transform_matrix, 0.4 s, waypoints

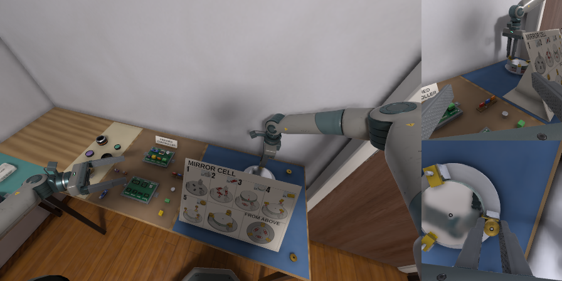R 662 -233 834, 0 0 -100, 98 -19 0, 23. L 503 379 971, 43 -89 -16, -86 -46 22, 128. Base. Camera 134 6 1568, 67 3 -74, 5 -100 0
right matrix: 0.192 0.981 -0.003 0.662 0.981 -0.192 -0.005 -0.233 -0.005 -0.002 -1.000 0.834; gripper: 0.023
left matrix: 0.271 -0.861 0.430 0.503 -0.043 -0.458 -0.888 0.379 0.962 0.222 -0.161 0.971; gripper: 0.128
base: 0.000 0.000 0.000

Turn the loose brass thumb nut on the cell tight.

right matrix: 0.902 0.432 0.002 0.662 0.432 -0.902 -0.003 -0.234 0.001 0.004 -1.000 0.834; gripper: 0.000
left matrix: 0.271 -0.861 0.430 0.503 -0.044 -0.458 -0.888 0.379 0.961 0.222 -0.162 0.971
